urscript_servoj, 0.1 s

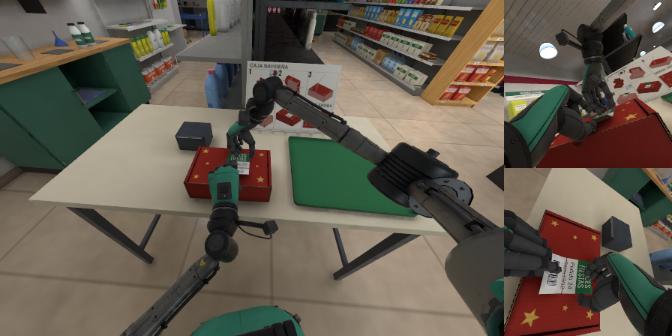R joints 77 29 -61 83 71 -80 -8, 575 -73 900, -13 -17 -98, 58 78 -22, 39, tips 15 20 124, 21 73 125, 4 74 125, -12 75 122, -28 77 109. L joints 15 16 -52 115 -70 -49 83, 500 -38 902, 84 -21 -50, -52 -5 -85, 8, tips 15 -30 124, 16 -62 125, 7 -42 71, -10 -39 63, -21 -39 57. Torso joints 216. Base. Camera 153 -15 1266, 69 -14 -71, -18 -98 3
servoj([1.3407, 0.5086, -1.0617, 1.4437, 1.2408, -1.3942, -0.1310]) # right
rq_move(151) # right
set_thumb([0.015, 0.020, 0.124]) # right
set_index([0.021, 0.073, 0.125]) # right
set_middle([0.004, 0.074, 0.125]) # right
set_ring([-0.012, 0.075, 0.122]) # right
set_little([-0.028, 0.077, 0.109]) # right
servoj([0.2569, 0.2757, -0.9130, 2.0142, -1.2257, -0.8482, 1.4518]) # left
rq_move(235) # left
set_thumb([0.015, -0.030, 0.124]) # left
set_index([0.016, -0.062, 0.125]) # left
set_middle([0.007, -0.042, 0.071]) # left
set_ring([-0.010, -0.039, 0.063]) # left
set_little([-0.021, -0.039, 0.057]) # left
set_torso([0.216])
set_base([0.000, 0.000, 0.0000])

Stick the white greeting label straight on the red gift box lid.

servoj([1.3376, 0.5054, -1.0688, 1.4368, 1.2391, -1.3973, -0.1338]) # right
rq_move(140) # right
set_index([0.022, 0.078, 0.126]) # right
set_middle([0.004, 0.078, 0.126]) # right
set_ring([-0.013, 0.074, 0.122]) # right
set_little([-0.028, 0.078, 0.109]) # right
servoj([0.2610, 0.2728, -0.9093, 2.0202, -1.2098, -0.8480, 1.4358]) # left
rq_move(199) # left
set_thumb([0.015, -0.017, 0.124]) # left
set_index([0.015, -0.069, 0.125]) # left
set_middle([0.007, -0.043, 0.072]) # left
set_ring([-0.010, -0.039, 0.064]) # left
set_little([-0.021, -0.039, 0.059]) # left
set_base([0.000, 0.000, 0.0001])
